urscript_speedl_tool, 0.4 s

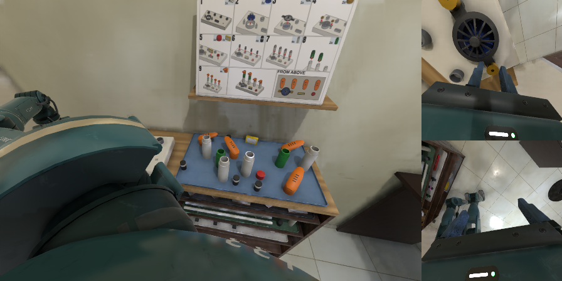R 427 275 -194, 0 100 0, 65 0 -76, 110. L -592 435 456, 0 100 0, -72 0 -70, 35. Base. Head 49 41. Camera 532, 0 66 75, 100 0 0

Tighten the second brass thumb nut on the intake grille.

speedl(in_tool([0.000, 0.000, 0.000, 0.00, 0.00, 0.00]), a=5) # right
rq_move(0) # right
speedl(in_tool([-0.001, 0.000, 0.000, 0.00, 0.00, -1.00]), a=5) # left
rq_move(175) # left
set_base([0.000, 0.000, 0.000])
set_head([0.00, 0.00])
